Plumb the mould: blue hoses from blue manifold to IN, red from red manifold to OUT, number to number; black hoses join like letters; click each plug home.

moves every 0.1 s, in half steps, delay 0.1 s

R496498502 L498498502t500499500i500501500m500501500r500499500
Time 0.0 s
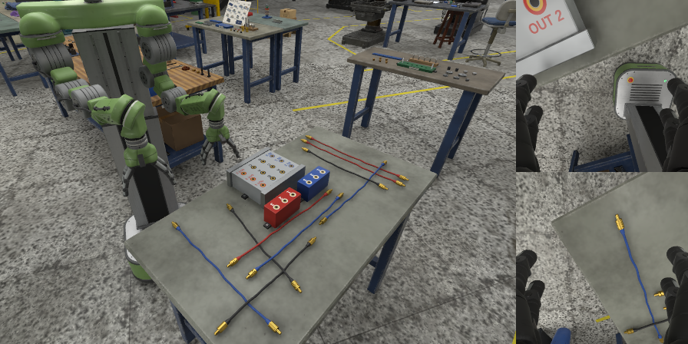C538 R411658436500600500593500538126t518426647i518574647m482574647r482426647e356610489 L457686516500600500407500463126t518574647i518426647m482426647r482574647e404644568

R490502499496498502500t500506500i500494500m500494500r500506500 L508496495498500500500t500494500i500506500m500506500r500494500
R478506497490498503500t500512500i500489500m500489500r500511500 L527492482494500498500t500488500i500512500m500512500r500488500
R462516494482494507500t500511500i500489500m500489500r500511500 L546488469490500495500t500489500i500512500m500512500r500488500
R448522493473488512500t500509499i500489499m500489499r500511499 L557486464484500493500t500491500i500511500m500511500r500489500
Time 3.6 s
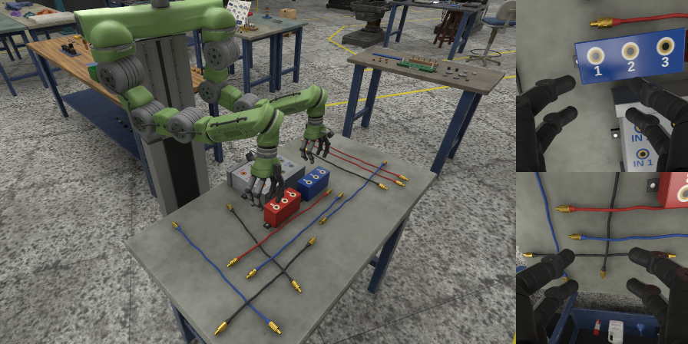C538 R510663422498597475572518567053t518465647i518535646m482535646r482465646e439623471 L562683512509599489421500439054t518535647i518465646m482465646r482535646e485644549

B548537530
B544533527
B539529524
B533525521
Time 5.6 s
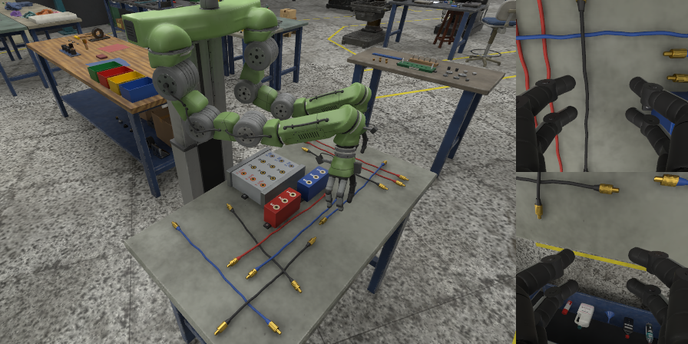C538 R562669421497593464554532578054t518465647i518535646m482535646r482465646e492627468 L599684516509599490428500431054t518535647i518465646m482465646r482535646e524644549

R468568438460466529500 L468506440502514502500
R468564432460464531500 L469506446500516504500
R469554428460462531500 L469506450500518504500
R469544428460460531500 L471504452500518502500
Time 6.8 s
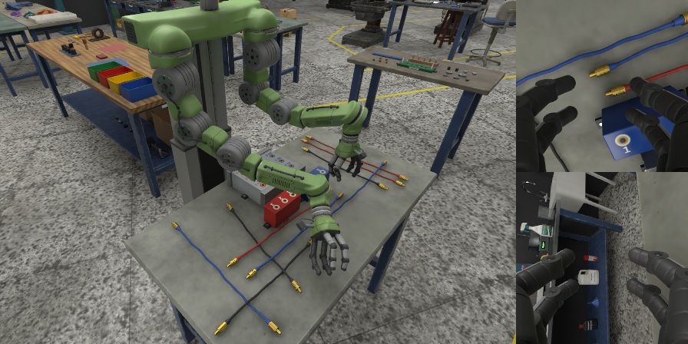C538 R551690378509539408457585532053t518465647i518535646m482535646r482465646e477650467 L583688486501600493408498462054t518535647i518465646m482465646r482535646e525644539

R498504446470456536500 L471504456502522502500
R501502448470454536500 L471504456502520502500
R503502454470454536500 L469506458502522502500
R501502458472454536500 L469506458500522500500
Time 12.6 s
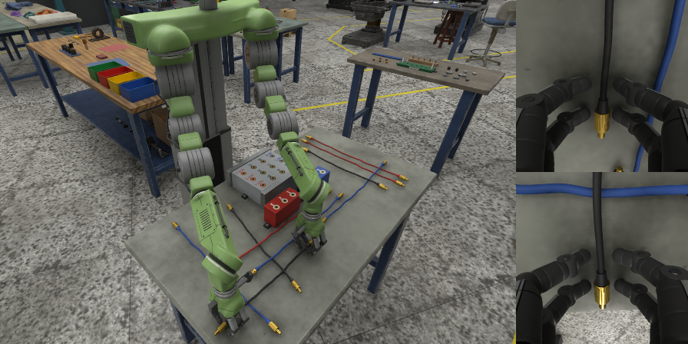C538 R479714354499600498572499431021t518481646i518519646m482521647r482479646e454633426 L542714419501600500427501568021t518518646i518482646m482480646r482520646e520636492

Rt500503501i500496501 Li500503501
Rr500504500 Lt500497501i500504501m500504501r500496501
Rt500505500i500495500m500495500r500506500 L498512506t500495500i500505500m500506500r500495500
Rt500505500i500494500m500495500r500506500 Lt500495500i500505500m500506500r500495500
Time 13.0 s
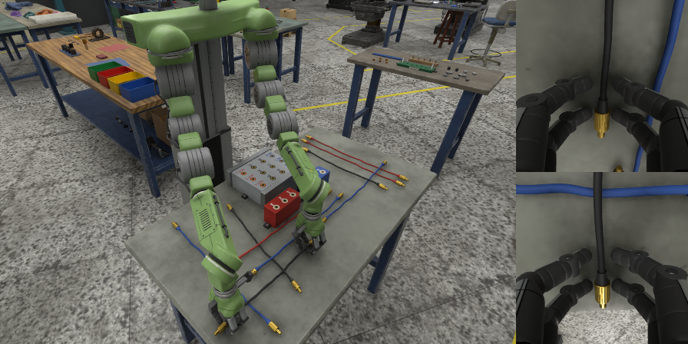C538 R479714355499600498572499431017t518483647i518516647m482517647r482482647e454633426 L542714420501600500427501568017t518517647i518484647m482482647r482518647e520636492

Rt500505500i500494500m500495500r500505500 Lt500495500i500505500m500506500r500495500
Rt500505500i500495500m500500499r500501500 Lt500495500i500505500m500501500r500499500
Rt500505500i500495500 Lt500495500i500505500
Rt500505500i500495500m500500499 Lt500495500i500505500
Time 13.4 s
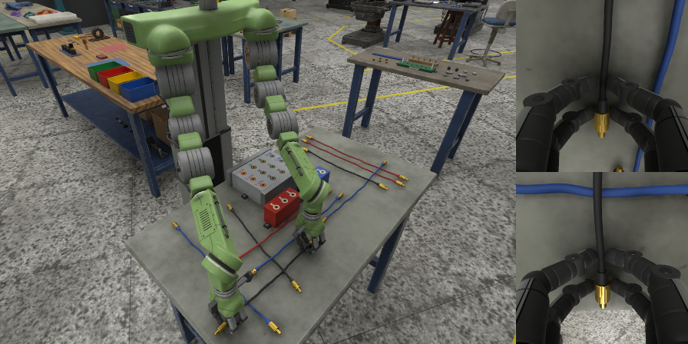C538 R479714354499600498572499431006t519489647i518511647m482516647r482484647e454633426 L542714419502600500427501568005t518511647i518489647m482485647r482516647e520635492

Rt500505500i500494500 Lt500495500i500505500
Rt500506499m500500501 Lt500494500i500506500
Rt500507499i500493499 Lt500493499i500507499
R500514504t500507497i500490496m500493498r500509497 Lt500497499i500508499
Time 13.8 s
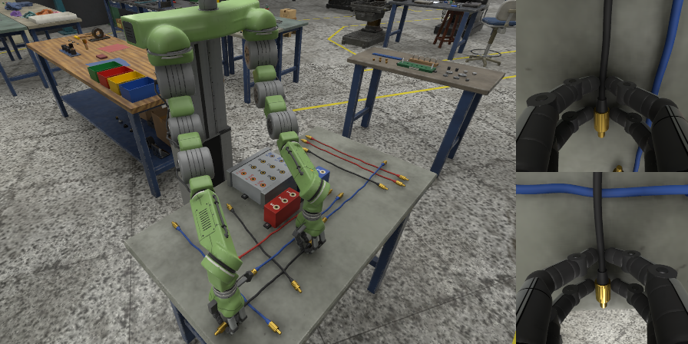C538 R479714354500600498572499431005t519490648i518510648m482517647r482484647e454633426 L542714420501600500427501568004t518510648i518490648m482484647r482516647e520635492

Rt500526485i500464477m500466481r500535480 Lt500482491i500524487m500523489r500478490
Rt500540469i500448452m500448458r500551457 Lt500466477i500546465m500545469r500456470
Rt500546461i500443438m500444446r500555445 Lt500454460i500556439m500556445r500444446
R500506504t500545461i500443439r500554446e500518506 L497508508t500454460i500556438m500555445r500445446e498500498
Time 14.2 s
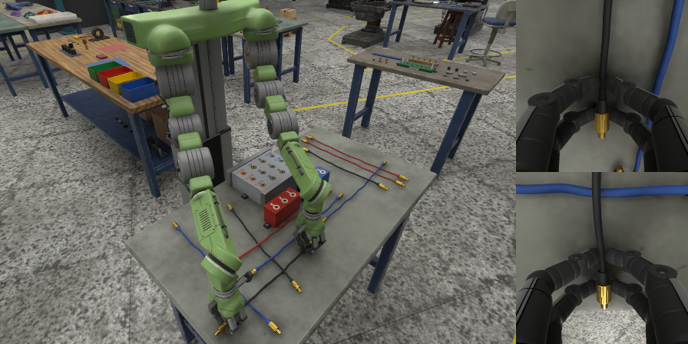C538 R479714354500600498572499431003t519491647i518510647m482515646r482488645e454633426 L542714419501600500427501568003t519509647i518490648m482487646r482514646e520636492

R500492504500502502500t500544462m500445447r500553447e499514508 L497492508
R502474506500504500500t500544463r500553448 L497472508500500502500i500557439m500555446r500445447e499508512
R507460512497508492500i500443441m500445448 L497448512493502510500t500455462i500556440r500445448e504522526
R512458525493514484500 L492436524484502523500
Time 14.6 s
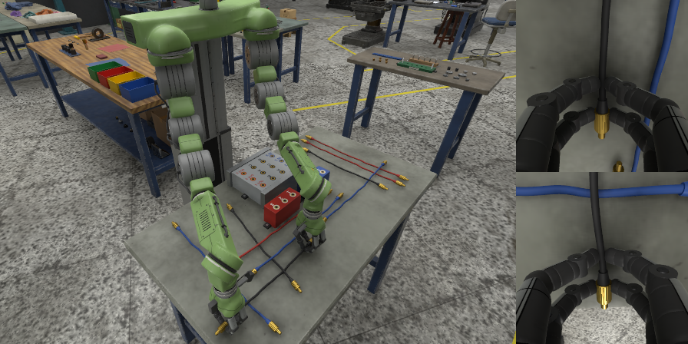C538 R479712354500600499571499429003t519491646i518510646m482514645r482488645e454634427 L542711419500600499427500568002t519509646i518491647m482488645r482514645e520636493

R523462542494526472500 L490426535476502536500
R530468556497534462500 L485432547471504546500
R532466564501538456500 L481436551471506550500
R529464572507536452500 L475444550473506550500
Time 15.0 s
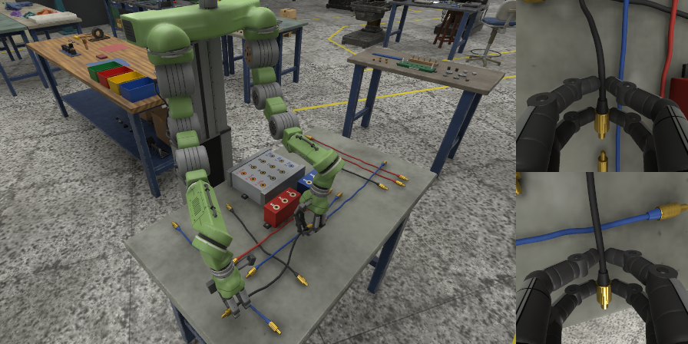C538 R485704363521598493553482417003t519491646i518510646m482514646r482488645e448639439 L538697426474595482429494570002t518509646i518491647m482488645r482514645e523643506

R523458578515534449500 L471448550477506549500
R519452579524526447500 L469454552479506545500
R513446579529516448500 L469458552481506543500
R509444577533502450500 L469464550481504543500
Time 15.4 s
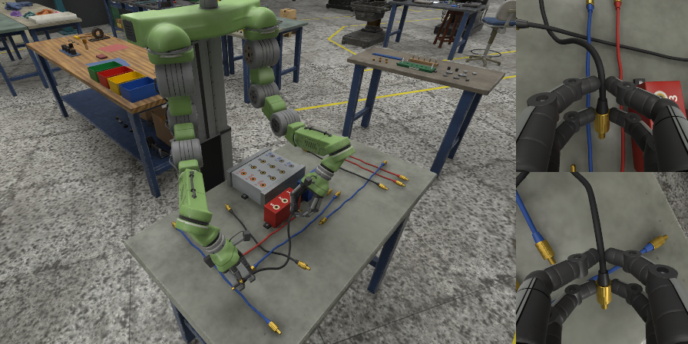C538 R491695378552585495526479406003t519491646i518510646m482514646r482488645e440642455 L532687436446578469435485575002t518509646i518491647m482488645r482514645e525647519

R506446569537488452500 L473468546483504541500
R506452559537476456500 L477472543486504537500
R507462547534470466500 L482476537486504533500
R507468539526468476500 L484478531488504527500
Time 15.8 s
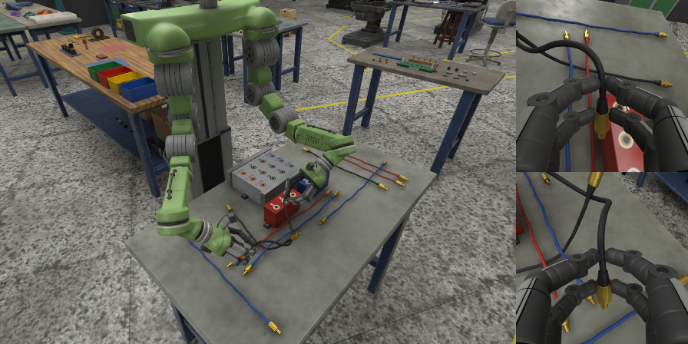C538 R493684392575564520530494405003t519491646i518510646m482514645r482488645e436639457 L526680445427557463442477578002t518509646i518491647m482488645r482514645e524649528

R509470539517474483500e504488468 L484478529493504522500
R510476535511482491500e505498488 L484478523495504514500
R505486522 L491486515
R501492510502496498500
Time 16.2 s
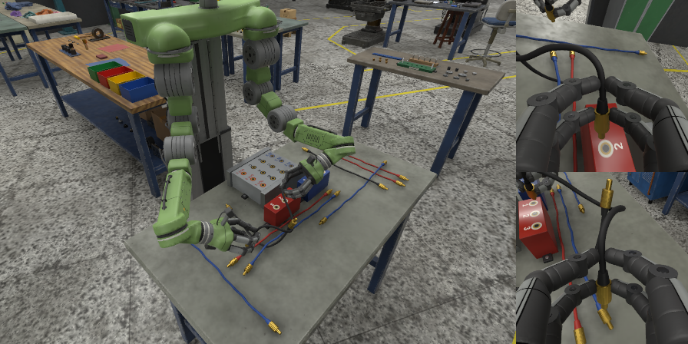C538 R494678400576553538545501411003t519491646i518510646m482514645r482488645e437636452 L522675449420545461447474581002t518509646i518491647m482488645r482514645e523649533

hold
hold
L500500502
R500500502
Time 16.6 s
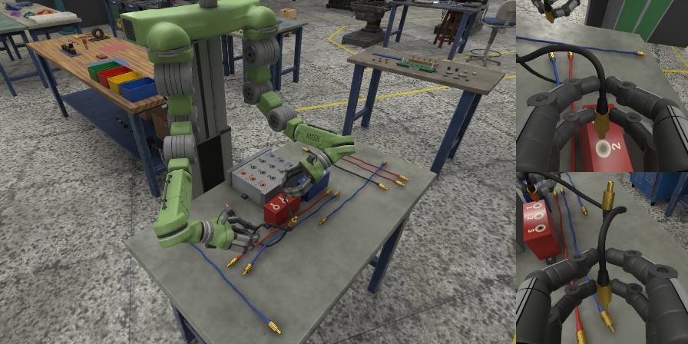C538 R495678400576552539545502411003t519491646i518510646m482514645r482488645e437636451 L522675449419545462447474581002t518509646i518491647m482488645r482514645e523649533

hold
R500500504
hold
hold
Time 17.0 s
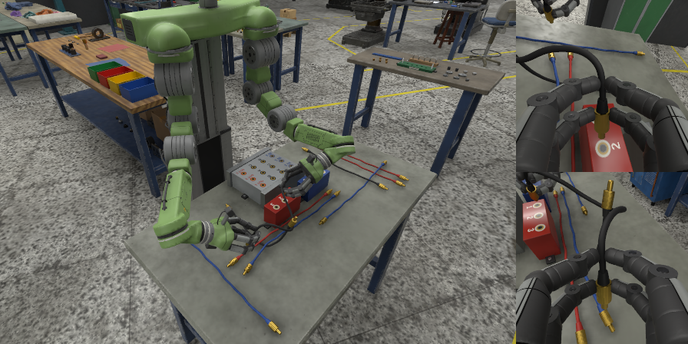C538 R494678400576552539545502411003t519491646i518510646m482514645r482488645e437636451 L522675450419545462447474581002t518509646i518491647m482488645r482514645e523649533

hold
B498501502
B489504509
B476510520
B463516532
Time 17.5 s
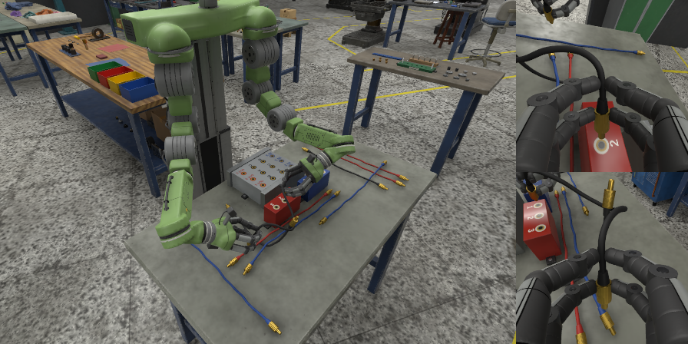C538 R496679402575552541547502412003t519491646i518510646m482514645r482488645e437636453 L523676452420545461446474580002t518509646i518491647m482488645r482514645e522649535

B452520541
B445522547
B443523549
B445523548
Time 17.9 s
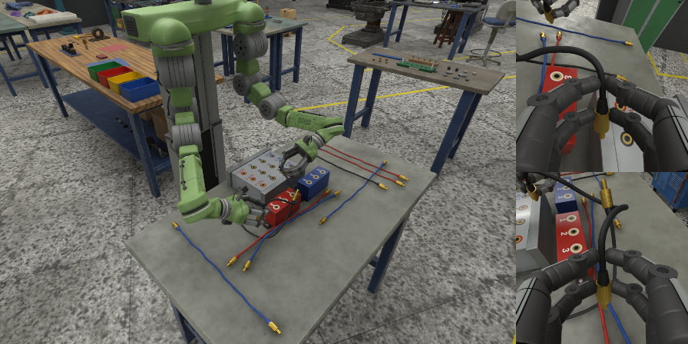C538 R503678434569552550558501419003t519491646i518510646m482514646r482488645e438636476 L523675488426545450435475572002t518509646i518491646m482488645r482514645e510649569

B451520542
R501504492500500500500 B462516534
B475510523
B488505511
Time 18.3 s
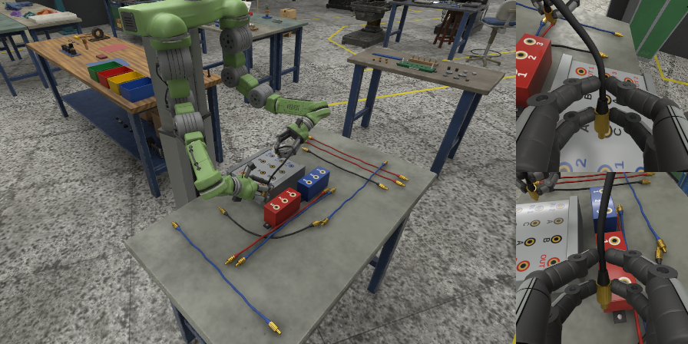C538 R505677456563552557566501425003t519491646i518510646m482514646r482488645e437636490 L520675512432545442428475565002t518509646i518491646m482488645r482514645e500649591

hold
hold
L502502496500500500500
L498498502
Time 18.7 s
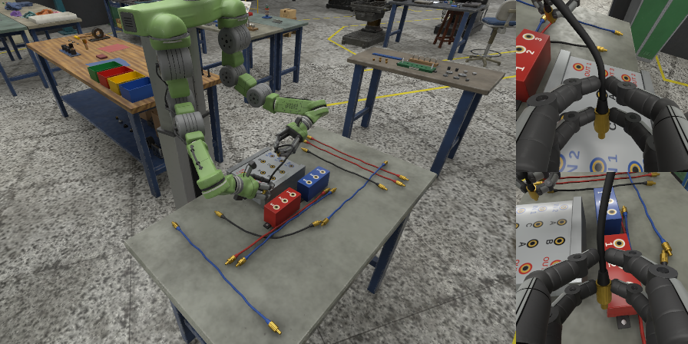C538 R506679456563552557567502425003t519491646i518510646m482514646r482488645e437636491 L520676511432545442428474564002t518509646i518491646m482488645r482514645e499649592

hold
R495494510
hold
hold
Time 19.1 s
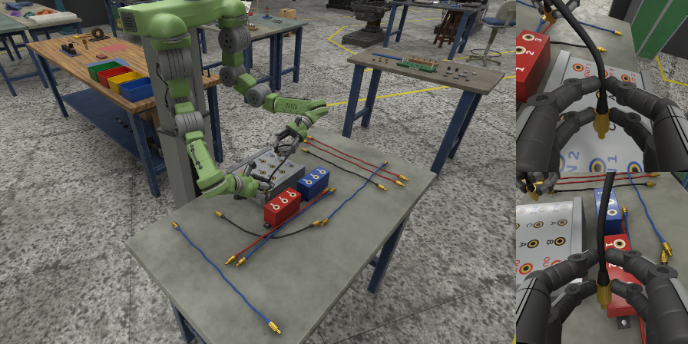C538 R506678456563552557567501425003t519491646i518510646m482514646r482488645e437636491 L520675512432545442428475564002t518509646i518491646m482488645r482514645e499649592

hold
hold
hold
hold
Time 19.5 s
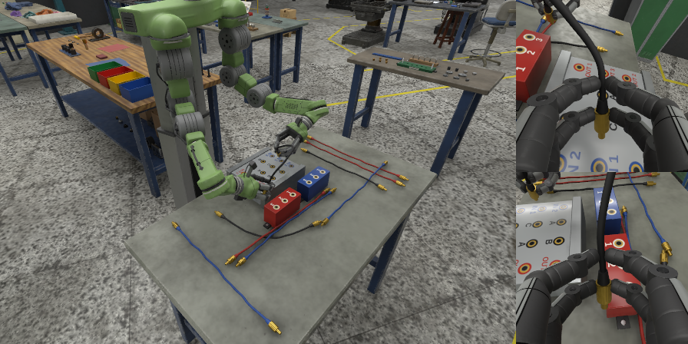C538 R506678456563552557567502425003t519491646i518510646m482514646r482488645e437636491 L520675511432545442428475564002t518509646i518491646m482488645r482514645e499649592

hold
R498494506
R499480516500502502500 L497498508498500500500
R500460530500504506500e494496532 L495498512496500502500
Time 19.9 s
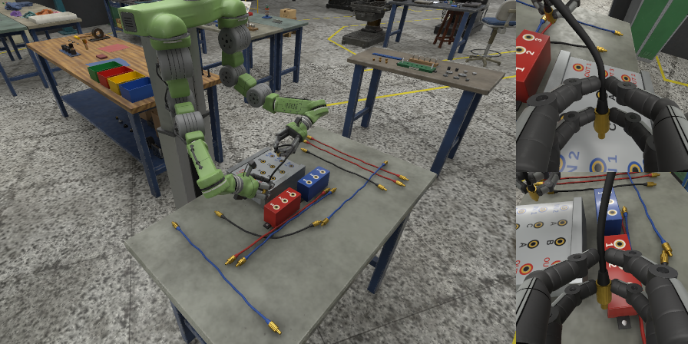C538 R506678457563552557566502425003t519491646i518510646m482514646r482488645e437636491 L520675512432545442428475565002t518509646i518491646m482488645r482514645e499649592

R503434542499506512500e491496542 L493498516494500502500
R503416548499508516500e493494544 L493498518492500501500
R507402549499510518500e496492538 L495496518490500503500e498502506
R511400547499510518500e502490528 L495498518488498505500e491504511
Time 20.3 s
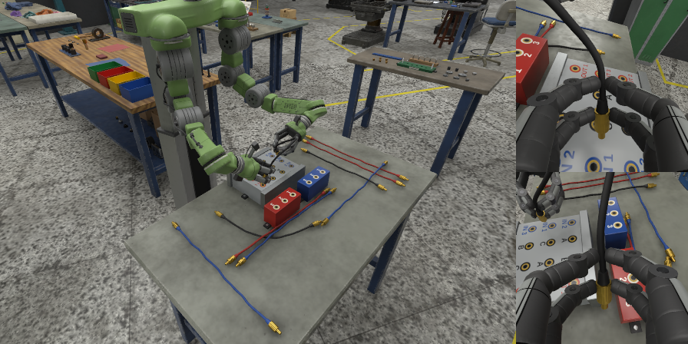C538 R506664464561559553562507422003t519491646i518510646m482514646r482488645e435635500 L519675514432541440428477566002t518509646i518491646m482488645r482514645e497651594

R517402541499510518500 L491500517486498505500e487514515
R522414536501510514500e516498499 L489504521484498503500e483516519
R524440528504506506500e517510491 L486504523480498503500e489506509
R523474520506502496500e511508493 L482506527480498505500e476516523
